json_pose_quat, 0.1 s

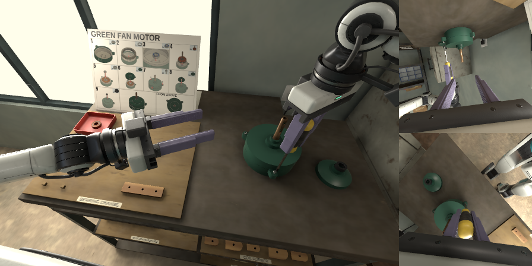R 458 -140 186, 0 1 -100, -66 75 0, 29. L 438 72 224, 54 -84 -6, 84 54 0, 60. Base. Head 12 49. Camera 146 16 534, 64 14 -75, 21 -98 0
{"right": {"position": [0.458, -0.140, 0.186], "rotation": [0.002, -0.351, 0.937, 0.003], "gripper": 0.029}, "left": {"position": [0.438, 0.072, 0.224], "rotation": [0.602, 0.349, 0.639, -0.329], "gripper": 0.060}, "base": [0.000, 0.000, 0.000], "head": [0.210, 0.851]}

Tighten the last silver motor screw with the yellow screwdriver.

{"right": {"position": [0.459, -0.140, 0.187], "rotation": [0.002, -0.348, 0.937, 0.002], "gripper": 0.000}, "left": {"rotation": [0.603, 0.348, 0.638, -0.329]}}
